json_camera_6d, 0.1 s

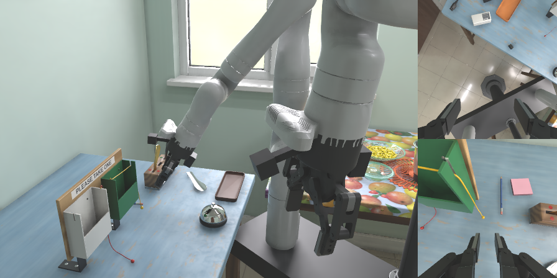R -140 115 1139, -50 77 39, 11 -39 91, 26. L 135 116 523, -9 89 45, -24 -45 86, 85. Camera 686, -1 -92 -39
{"right": {"position": [-0.140, 0.115, 1.139], "rotation": [-0.861, -0.497, -0.107, 0.113, -0.393, 0.913], "gripper": 0.026}, "left": {"position": [0.135, 0.116, 0.523], "rotation": [-0.966, 0.026, -0.258, -0.241, -0.454, 0.858], "gripper": 0.085}}

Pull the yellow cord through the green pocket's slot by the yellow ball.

{"right": {"position": [-0.125, 0.073, 1.125], "rotation": [-0.864, -0.486, -0.135, 0.078, -0.393, 0.916], "gripper": 0.026}, "left": {"position": [0.135, 0.115, 0.523], "rotation": [-0.966, 0.024, -0.258, -0.240, -0.454, 0.858], "gripper": 0.085}}
